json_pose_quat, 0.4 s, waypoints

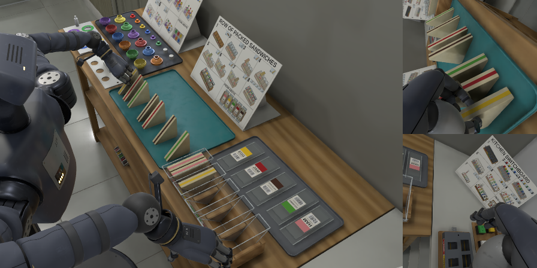R 492 -275 303, 0 0 -100, 100 0 0, 96, tips 15 -12 123, 21 106 124, 4 106 125, -13 107 122, -28 104 102. L 191 676 55, 43 26 -87, -51 86 0, 7, tips 16 -32 124, 15 -63 125, 7 -44 69, -10 -40 61, -21 -40 55. Base. Camera 492 -704 1111, 1 71 -71, 100 -1 0
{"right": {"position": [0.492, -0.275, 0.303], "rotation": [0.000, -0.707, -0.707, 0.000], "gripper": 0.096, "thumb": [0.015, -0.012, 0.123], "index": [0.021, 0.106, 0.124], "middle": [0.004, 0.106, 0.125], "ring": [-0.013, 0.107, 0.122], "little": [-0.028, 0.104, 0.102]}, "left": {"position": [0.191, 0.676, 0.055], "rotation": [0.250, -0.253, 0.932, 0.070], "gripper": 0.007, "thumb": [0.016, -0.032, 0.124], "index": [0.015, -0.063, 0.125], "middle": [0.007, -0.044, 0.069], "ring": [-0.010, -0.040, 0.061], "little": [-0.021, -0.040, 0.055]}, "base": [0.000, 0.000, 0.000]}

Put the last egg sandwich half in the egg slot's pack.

{"left": {"position": [0.183, 0.672, 0.065], "gripper": 0.000, "thumb": [0.016, -0.040, 0.121], "index": [0.016, -0.054, 0.123], "middle": [0.007, -0.044, 0.065], "ring": [-0.010, -0.041, 0.057], "little": [-0.021, -0.040, 0.052]}}
